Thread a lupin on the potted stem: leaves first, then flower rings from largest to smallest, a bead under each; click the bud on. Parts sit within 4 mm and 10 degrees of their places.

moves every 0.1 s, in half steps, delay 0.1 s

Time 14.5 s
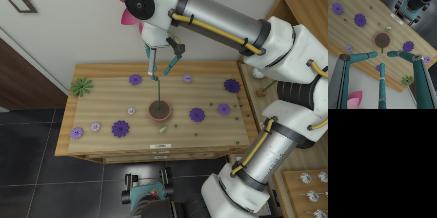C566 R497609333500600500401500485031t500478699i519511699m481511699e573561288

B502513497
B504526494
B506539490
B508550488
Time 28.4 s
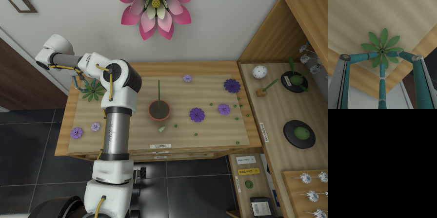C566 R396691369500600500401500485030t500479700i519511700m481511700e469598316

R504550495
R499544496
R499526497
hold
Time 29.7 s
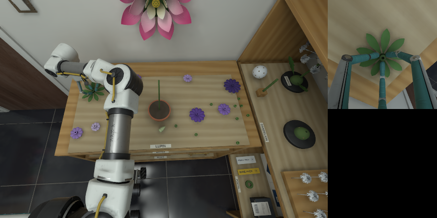C566 R396701369499600500401499485021t500484699i515508700m485508699e469603317

Rt500505500i499500500m504498500
Rt500499500m504498500
Rt500502499i498499499m501499499
Rt500505498i492495497m506496497
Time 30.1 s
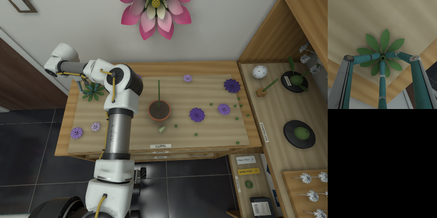C566 R396701369499600500401499485016t500486700i514508700m489507700e469603317

Rt500508498i490495497m507496497
R499492497e496494501
R499478497e496486499
R501454496t500506498e503474497
R504426493e511460493
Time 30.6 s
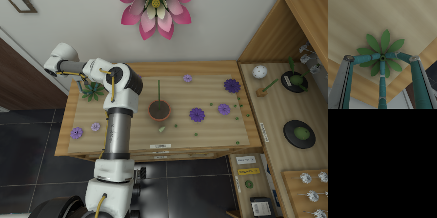C566 R396699368500600500401500485014t500487699i513508699m489507699e469601316

R513398487
R521380482
R529366476e541430480
R535362470e544430477
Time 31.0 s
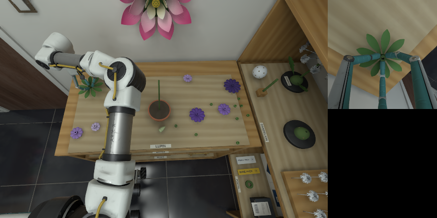C566 R399681366499600500401499485014t500488699i513508699m489507699e474592314

R540360469e543426472
R543360466
R543360466
R544362464
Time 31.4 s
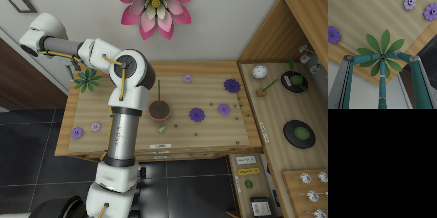C566 R405662362499600500401499485014t500488699i513508699m489507699e481582311

R547364461e542440463
R550368458i492494497m507495497e541440461
R557370456e546442456
R561376451e551450454
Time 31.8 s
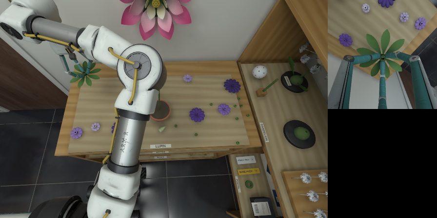C566 R415638356499600500401499485014t500487699i513508699m489507699e490569303

R568382447e556456451
R577388441e562460447
R583396435
R589404431
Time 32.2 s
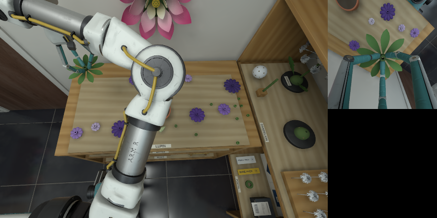C566 R427619347499600500401499485014t500487699i513507699m489507699e501562294

R591416429
R591430431499502497500
R582446437e567494446
R568460447e556496453
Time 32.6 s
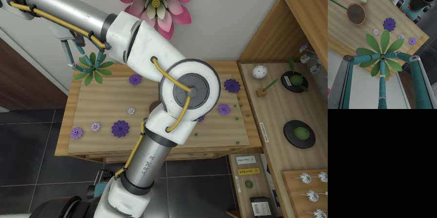C566 R442607336500600500401500485014t500487699i513507699m489507699e513560284

R546474463
R524486479
hold
hold
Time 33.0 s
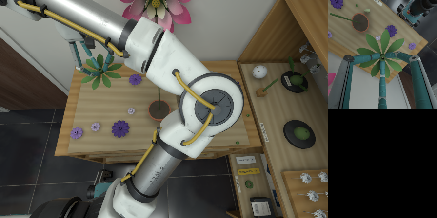C566 R448604332500600500401500486014t500487699i513507699m489507699e518559280

hold
B500499500
B500492500
B500480500
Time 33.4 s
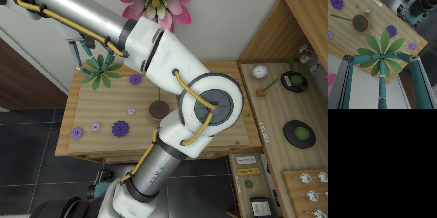C566 R448604332500600500401500486014t500487699i513507699m489507699e519559280

B500465500
B499452500
B499442500
B499439500
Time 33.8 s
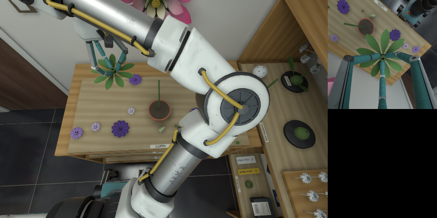C566 R462604332501600500401501486014t500487699i513507699m489507699e531560280

B500439500
B499444500
B499453500
B499464500
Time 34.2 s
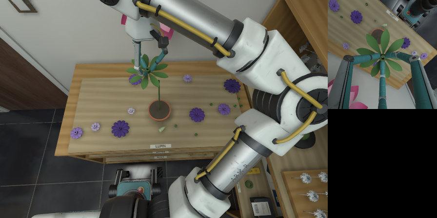C566 R493605333499600500401499486014t500487699i513507699m489507699e561559281

B500477500
Ri492494497m506495498
hold
hold
